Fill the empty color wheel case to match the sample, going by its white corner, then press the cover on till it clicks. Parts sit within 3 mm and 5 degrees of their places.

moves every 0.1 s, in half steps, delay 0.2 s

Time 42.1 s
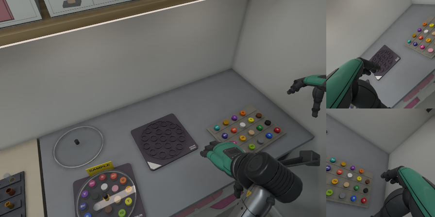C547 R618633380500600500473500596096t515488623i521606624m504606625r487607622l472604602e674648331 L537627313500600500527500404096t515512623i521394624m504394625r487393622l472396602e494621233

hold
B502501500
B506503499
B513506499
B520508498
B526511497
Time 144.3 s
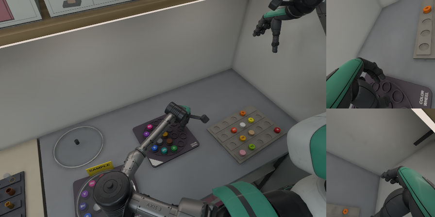C547 R589598424500600500477500597096t515488623i521606624m504606625r487607622l472604602e645612376 L524684398500600500470500404034t515478624i524428625m506429625r490460566l479461560e466636305

L616500513500508500500e545506572
L616502513500508500500e551508573
L616506513500508500500e559512571
L616508513500508500500e564512568
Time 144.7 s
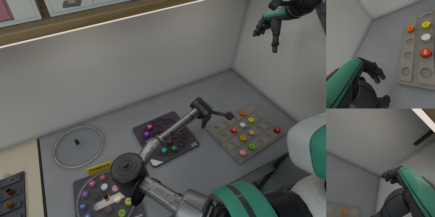C547 R589598424500600500477500597096t515488623i521606624m504606625r487607622l472604602e645612375 L547684401500600500465500406034t515478624i524428625m506429625r490460566l479461560e475638320

L614510514500508500500e569512565
L611514512502506500500e572514558
L603518512502506498500e570514550
L592520510502506498500
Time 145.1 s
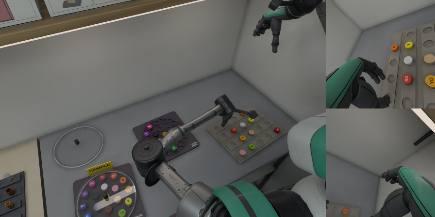C547 R589598424500600500477500597096t515488623i521606624m504606625r487607622l472604602e646612375 L571687403499600500460499408034t515478624i524428625m506429625r490460566l479461560e489640333

L574522508500506500500
L556520504500504500500
L535516502500504500500
L523512501
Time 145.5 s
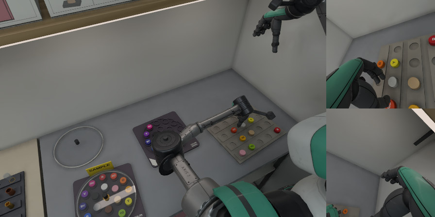C547 R589598424500600500477500597096t515488623i521606624m504606625r487607622l472604602e646612375 L586691405500600500457499410035t515478624i524428625m506429625r490460566l479461560e501643340

L511506502
hold
hold
hold
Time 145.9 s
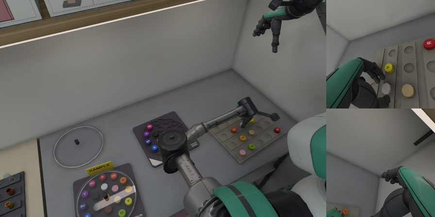C547 R589598424500600500477500597096t515488623i521606624m504606625r487607622l472604602e646612375 L589692405500600500456499410035t515478624i524428625m506429625r490460566l479461560e503644341

L500512500
L500524502
L500526502
L498518500t500498500i500502500m500502500
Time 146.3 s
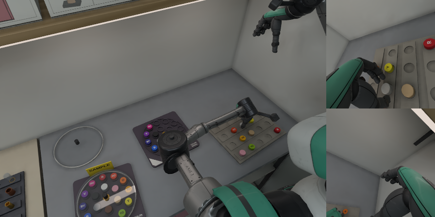C547 R589598424500600500477500597096t515488623i521606624m504606625r487607622l472604602e646612375 L590695405500600500456500410035t515478624i524428625m506429625r490460566l479461560e504645341

L498510500t500492500i500508500m500505500
Lt500491500i500509500
L500500500t500496500i500504500m500505500
Lt500497500i500501500m500505500
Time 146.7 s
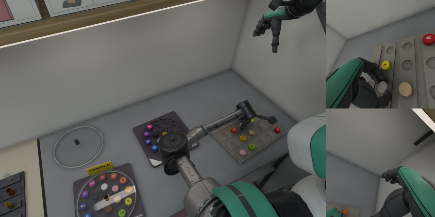C547 R589598424500600500477500597096t515488623i521606624m504606625r487607622l472604602e646612375 L589697406500600500456500410023t515472624i524435625m506433625r490460566l479461560e504646340

Lt500498500i499502500m500501500
Lt501492498i499505499m500502499r500500498l500500498
Lt501485496i499508498m500505497r500500497
L500498500t501487496i499507498r500500497l501500497
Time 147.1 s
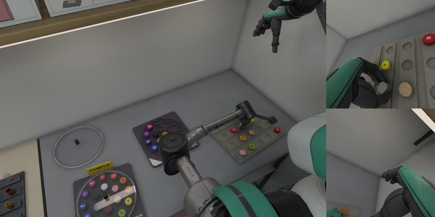C547 R589598424500600500477500597096t515488623i521606624m504606625r487607622l472604602e646612375 L589697406500600500456500410021t515471624i524436626m506435625r490460566l479461559e504646340

L500482500t501489497i499507498r500500497
L496464499r500500497l501499497
L475454499r500500497e475474497
L448454497500498500500m500505499r500500497l500500498e458472487
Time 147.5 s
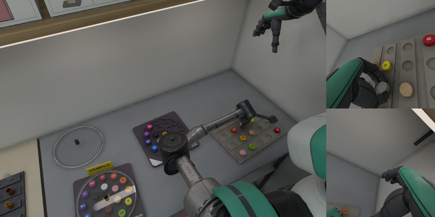C547 R589598424500600500477500597096t515488623i521606624m504606625r487607622l472604602e646612375 L589694406500600500456500410019t515470624i524436625m506435625r490460562l479461556e503645341

L421460497500496500500r500499497l500500498e441478472
L405468496500496500500e432484462
L393480497500496500500t501489497i499508498m499506498r500499498l500499498e429488454
L391486497500494500500i499507498r500499498e432488450
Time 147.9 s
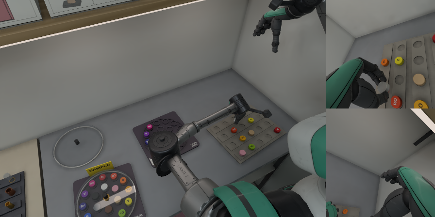C547 R589598424500600500477500597096t515488623i521606624m504606625r487607622l472604602e646612375 L575686405500600500458500409019t515470624i524436625m507435625r490459559l479460553e493640336

L391488499500494500500m500505498e437488446
L391492497500494500500r500499499l500499499e443490445
L391496497498494500500e449492444
L391500497498492500500r499499499e453492445
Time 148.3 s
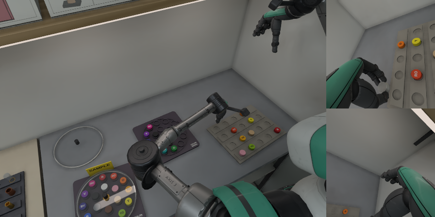C547 R589598424500600500477500597096t515488623i521606624m504606625r487607622l472604602e646612376 L553684405500600501461501408019t515470624i524436625m506436625r490458557l478459552e479638325

L389500498500492500500e459490445
L389504498500492500500
L389502498500494502500
L390508495498494502500
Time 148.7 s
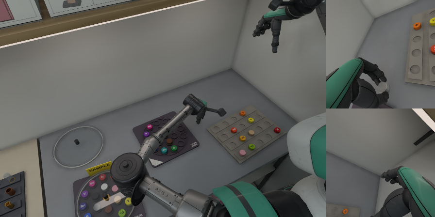C547 R589598424500600500477500597096t515488623i521606624m504606625r487607622l472604602e646612375 L531684405501600501466501406019t515470624i524436625m507435625r490458556l478458551e471636314

L393510497498494500500
L395514498500492500500
L403518499500494500500
L416518498500494500500
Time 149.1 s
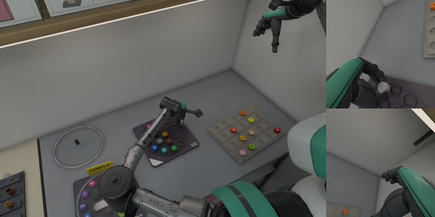C547 R589598424500600500477500597096t515488623i521606624m504606625r487607622l472604602e646612375 L509686405500600500470500404019t515470624i524436625m507435625r490458556l478458551e466636304

L434516498500494500500e492494481
L450518497
L467514499500498502500
L479510498
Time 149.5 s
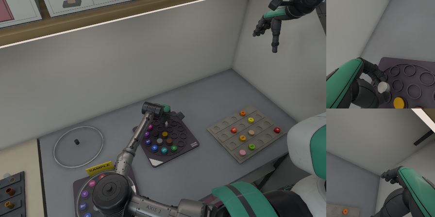C547 R589598424500600500477500597096t515488623i521606624m504606625r487607622l472604602e645613376 L495690405500600500474500403019t515470624i524436625m507435625r490458556l478458551e464636300

L489504498
L496502499
hold
hold
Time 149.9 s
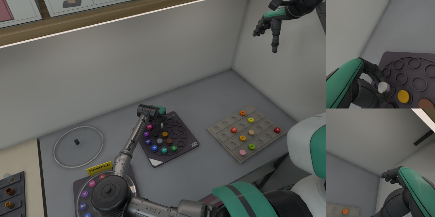C547 R589598424500600500477500597096t515488623i521606624m504606625r487607622l472604602e645612376 L492692404500600500474500403019t515470624i524436625m507435625r490458556l478458551e464636299

hold
Lt502489497r500499499
L502502500
L500512502
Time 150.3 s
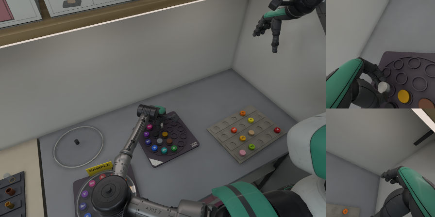C547 R589598424500600500477500597096t515488623i521606624m504606625r487607622l472604602e645612376 L492692405500600500474500403019t515470624i524436625m507435625r490458556l478458551e464636299

L501522504
L498524502
L500520500
L500514500
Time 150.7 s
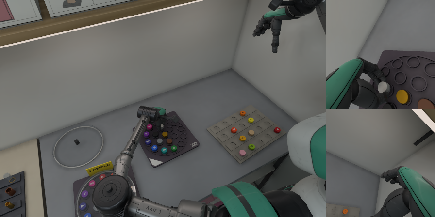C547 R589598424500600500477500597096t515488623i521606624m504606625r487607622l472604602e645612376 L492695405500600500474500403019t515470624i524436625m507436625r490457556l478458551e465637300

L502510500
L500506500
L500504500t501492498i499505499m499504499
Lt500497500i500502500m500501500
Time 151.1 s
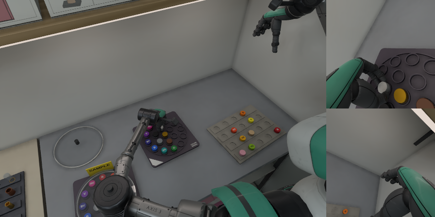C547 R589598424500600500477500597096t515488623i521606624m504606625r487607622l472604602e645612376 L492698405500600500474500403019t515470624i524437625m507436625r490457556l478458551e465638300

Lt500501500i500499500m500499500
Lt500501500i500498500m500498500
Lt500501500i500498500m500497500
Lt500502500i500497500m500497500
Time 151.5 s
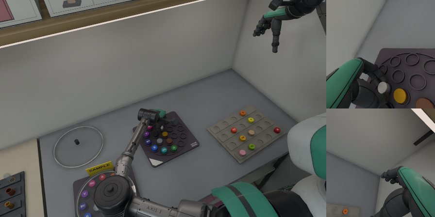C547 R589598424500600500477500597096t515488623i521606624m504606625r487607622l472604602e645612376 L492698405500600500474500403022t515472624i525435626m506435625r490457556l478458551e465638300

Lt500504500i500496500m500497500
hold
Lr500501502l500501502
Lm500499500r500502504l501502503
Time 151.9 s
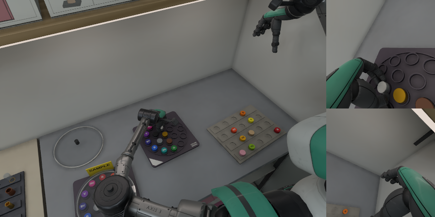C547 R589598424500600500477500597096t515488623i521606624m504606625r487607622l472604602e645612376 L492698405500600500474500403029t515475624i525431626m506431625r490457556l478458551e465638300

Lr500501503l501502505
Li499500500r500501506l500500504
Ll500500502
Lr500501505l500500502
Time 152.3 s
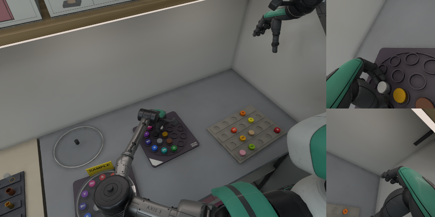C547 R589598424500600500477500597096t515488623i521606624m504606625r487607622l472604602e645612376 L492698405500600500474500403031t515476624i524431626m506430625r490459560l478460556e465638300

L500498500
L500494500r500500502l500500502
L502488498
L502476498r500500501
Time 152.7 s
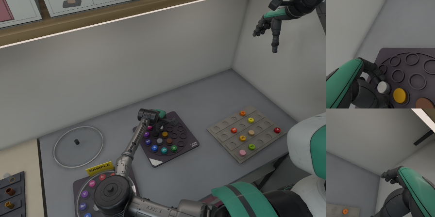C547 R589598424500600500477500597096t515488623i521606624m504606625r487607622l472604602e645612376 L492698405500600500474500403031t515476624i524430626m506430625r490460565l478460558e465638300

L506464499l501500501
L530456497
L559458497t500502500i500498500m500498500
L585466496l500501501
